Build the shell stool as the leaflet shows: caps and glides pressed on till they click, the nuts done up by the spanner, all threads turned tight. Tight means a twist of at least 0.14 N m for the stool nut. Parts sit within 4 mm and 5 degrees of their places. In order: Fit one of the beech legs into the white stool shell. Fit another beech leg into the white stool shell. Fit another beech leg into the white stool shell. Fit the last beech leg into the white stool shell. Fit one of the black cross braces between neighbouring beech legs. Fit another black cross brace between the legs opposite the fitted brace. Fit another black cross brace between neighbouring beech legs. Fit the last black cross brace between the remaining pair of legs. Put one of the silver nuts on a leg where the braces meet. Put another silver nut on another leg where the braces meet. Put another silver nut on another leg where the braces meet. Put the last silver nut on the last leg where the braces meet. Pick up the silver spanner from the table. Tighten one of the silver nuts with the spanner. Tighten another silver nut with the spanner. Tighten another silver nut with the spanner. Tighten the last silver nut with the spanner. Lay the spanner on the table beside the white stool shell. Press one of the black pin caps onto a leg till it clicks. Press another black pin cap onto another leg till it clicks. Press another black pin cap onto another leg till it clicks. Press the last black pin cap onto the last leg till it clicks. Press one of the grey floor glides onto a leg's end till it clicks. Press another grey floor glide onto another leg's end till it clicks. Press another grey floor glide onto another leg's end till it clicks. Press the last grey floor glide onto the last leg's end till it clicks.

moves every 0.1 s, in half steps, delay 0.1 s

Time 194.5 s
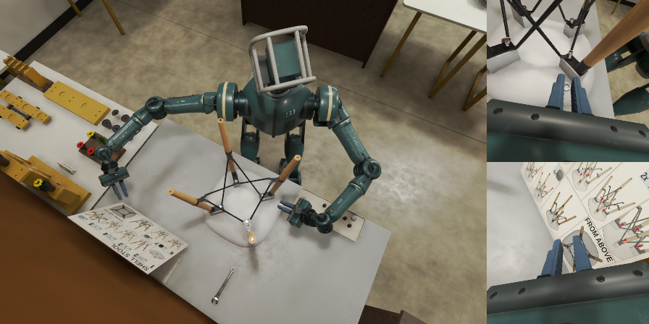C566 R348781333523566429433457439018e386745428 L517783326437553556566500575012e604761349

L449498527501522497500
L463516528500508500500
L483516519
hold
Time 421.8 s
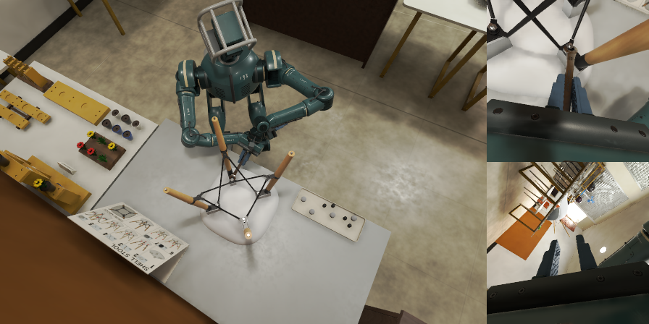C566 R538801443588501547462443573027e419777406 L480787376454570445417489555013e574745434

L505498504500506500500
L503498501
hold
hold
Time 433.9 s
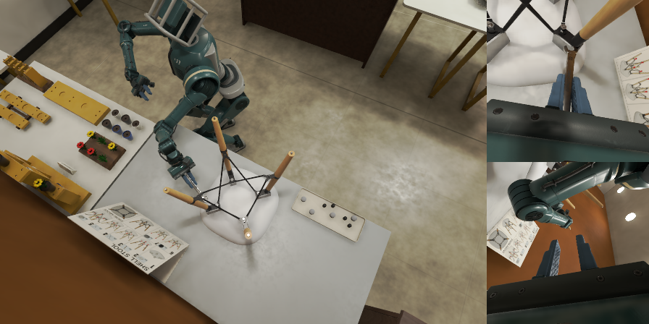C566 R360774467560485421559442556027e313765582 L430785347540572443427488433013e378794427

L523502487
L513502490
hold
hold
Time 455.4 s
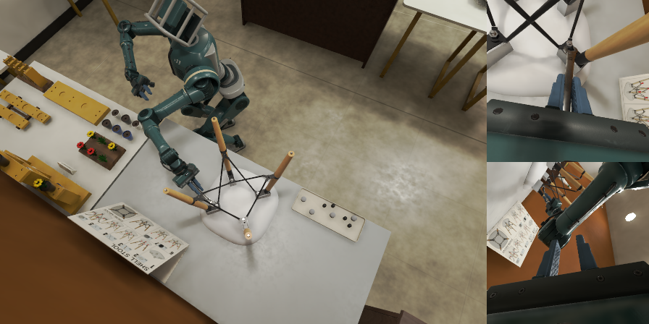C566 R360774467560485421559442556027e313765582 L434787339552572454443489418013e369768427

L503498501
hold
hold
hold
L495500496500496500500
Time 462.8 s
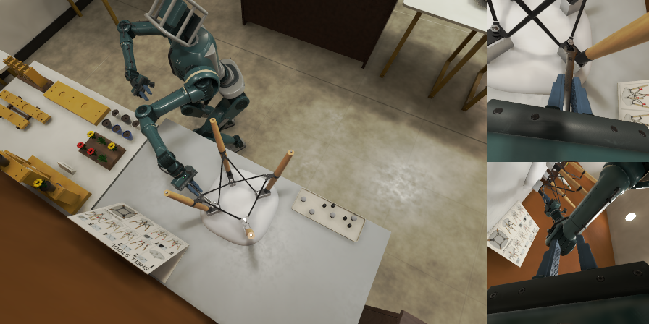C566 R360774467560485421559442556027e313765582 L434787338552572454445488418013e368760428

L495500482500480500500
L492502477500472500500
L491502475500466500500
L494500478500468500500
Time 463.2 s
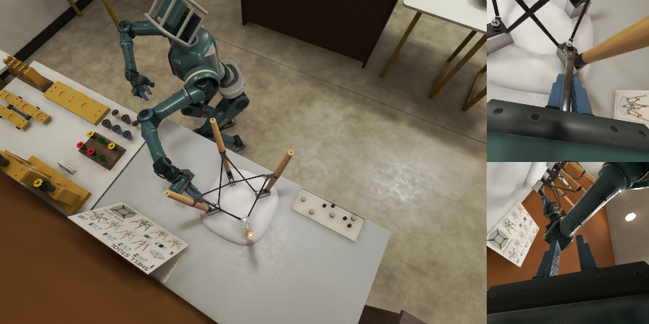C566 R360774467560485421559442556027e313765582 L433787334559572465460488409013e373764421

L498500480500474500500
L500500488500486500500
hold
L500498500498500501500
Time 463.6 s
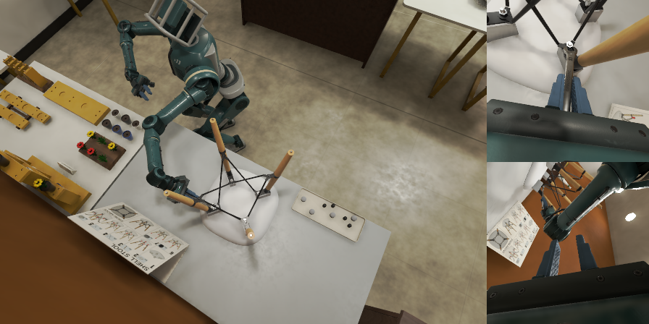C566 R360774467560485421559442556027e313765582 L432788331564572475475489404013e377764416

hold
hold
L503500498500498500500
L508498498500496500500
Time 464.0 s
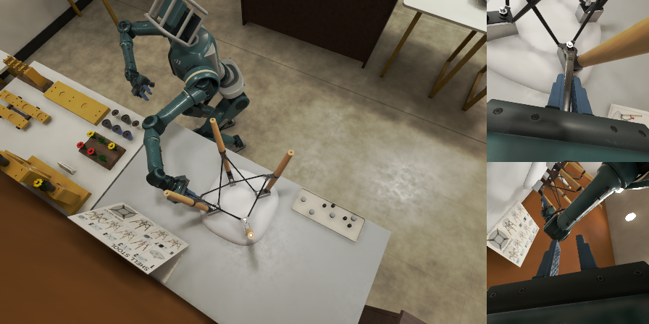C566 R360774467560485421559442556027e313765582 L432787331564572475475488404013e377764415

L509498504500504500500
L509498516500518500500
L510498526500534500500
L514498533500544500500
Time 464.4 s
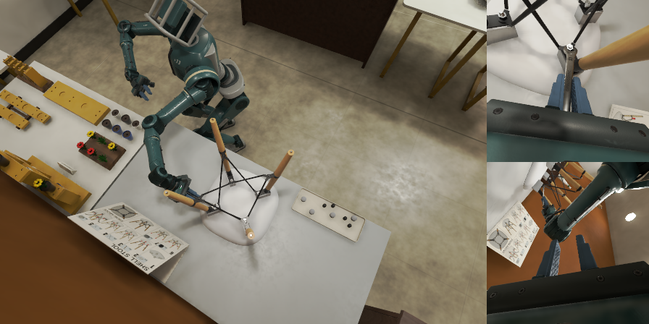C566 R360774467560485421559442556027e313765582 L434787332561573469467488406013e373763420

L518496536502550499500
L523498535501552497500
L528496532501552497500
L530496529502552496500
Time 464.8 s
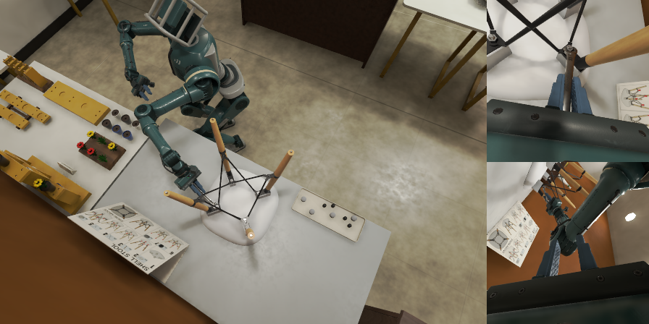C566 R360774467560485421559442556027e313765582 L439787340543572446432486428013e368751429

L533496525502552496500
L534498520502550496500
L535498517502550496500
L530500513501544495500
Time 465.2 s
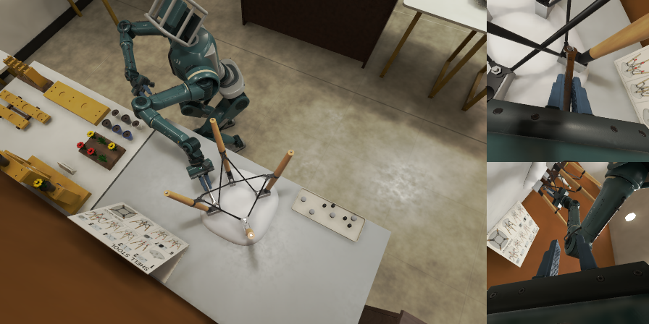C566 R360774467560485421559442556027e313765582 L445787345518572433409486461013e375739423

L518500508500526496500
hold
hold
hold
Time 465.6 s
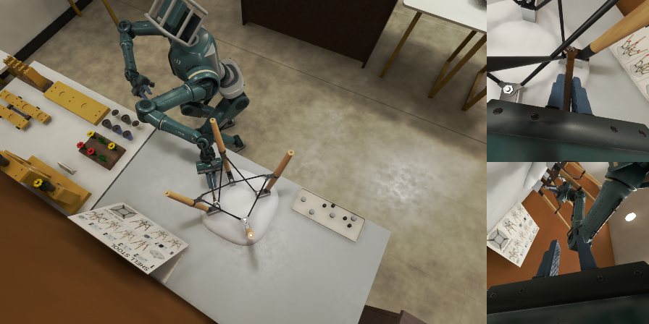C566 R360774467560485421559442556027e313765582 L448787346507572431404487477013e378738419

L497502506
L490502510502494499500
L475500505504474500500
L461500492503452501500
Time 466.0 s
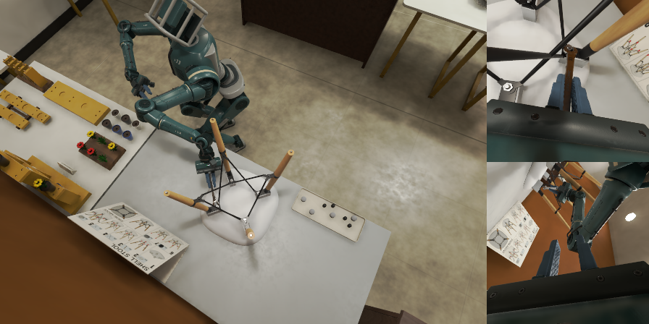C566 R360774467560485421559442556027e313765582 L447787347511572432405488472013e374739423

L458498483500446500500e459514553
L464498477500446500500
L468500472498446501500
L470502469500446500500
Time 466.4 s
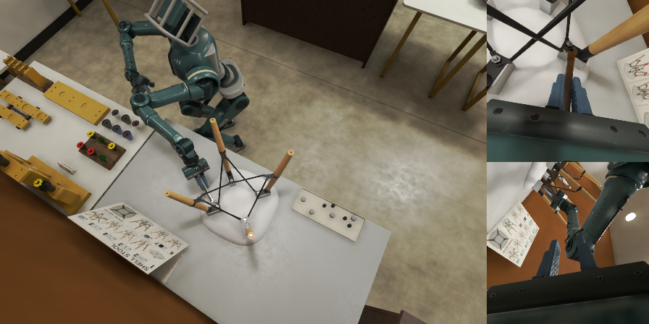C566 R360774467560485421559442556027e313765582 L439787343537573442423489437013e367746431

L477504467500448500500
L490502478498466501500
L499500494
L499498503498498501500
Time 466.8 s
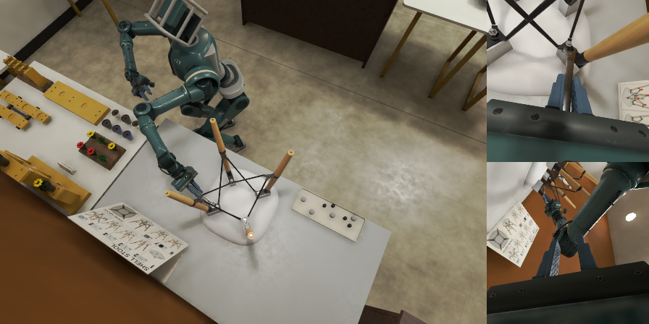C566 R360774467560485421559442556027e313765582 L435787337553573455445489417013e368755427

hold
L500502500
hold
hold
hold
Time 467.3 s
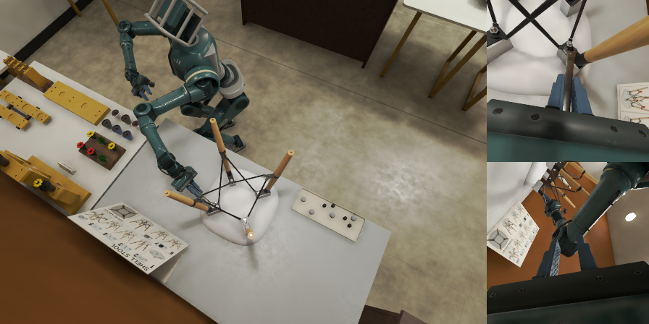C566 R360774467560485421559442556027e313765582 L434787338552572455445489417013e368755428

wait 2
L500500496500496500500
L497500490500490500500
L494500481500478500500
L493500479500470500500
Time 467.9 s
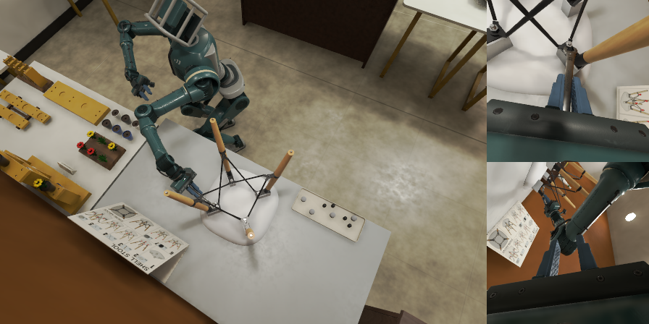C566 R360774467560485421559442556027e313765582 L434787335556573461453489412013e370758424

L494502478499470498500
L498500480499474498500
L502500487500484500500
L507500496498494501500
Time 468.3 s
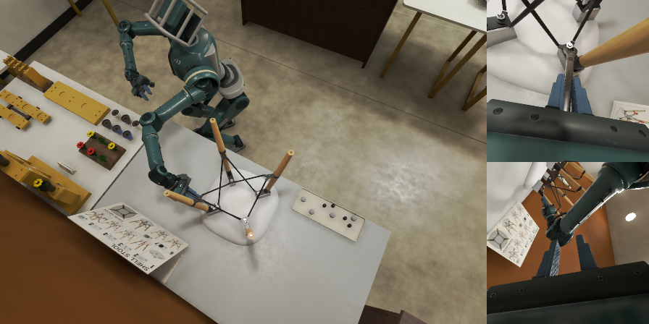C566 R360774467560485421559442556027e313765582 L433788331563572472471489405013e375761418

L507498505498506501500
L512498516500520500500
L512498525500534500500
L515498530500540500500
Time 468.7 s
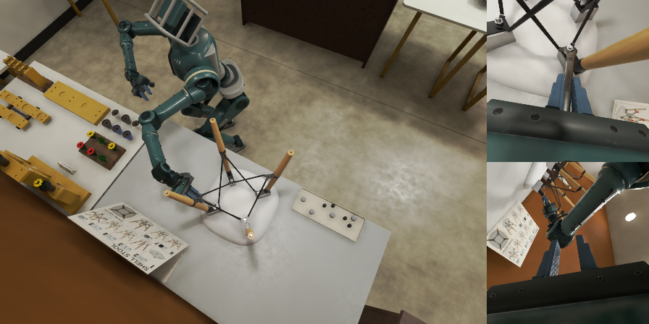C566 R360774467560485421559442556027e313765582 L436788334558572462457488411013e371759423

L518498531502544499500
L522498531502548499500
L525496527503548498500
L528498528502548496500e516438500
